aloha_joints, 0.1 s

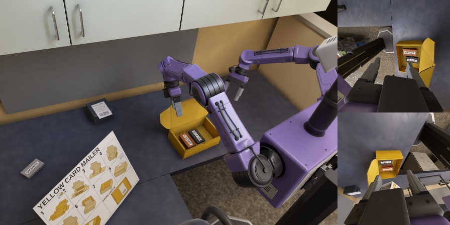R joints 115 39 40 82 -6 -76 112, 532 -197 242, -21 49 -85, -97 -21 11, 71. L joints 124 1 15 64 27 -102 111, 542 157 297, -41 -6 -91, 85 -40 -36, 73. Torso joints 807. Base. Camera -123 793 1188, 53 -47 -71, -57 -81 11
[2.158, 0.012, 0.260, 1.109, 0.470, -1.784, 1.937, 0.78, 2.014, 0.681, 0.698, 1.430, -0.100, -1.324, 1.948, 0.76, 0.807, 0.000, 0.000, 0.000]

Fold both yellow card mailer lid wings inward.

[2.044, 0.107, 0.227, 0.980, 0.575, -1.666, 2.044, 0.78, 1.977, 0.626, 0.668, 1.346, -0.008, -1.160, 2.153, 0.80, 0.807, 0.000, 0.000, 0.000]
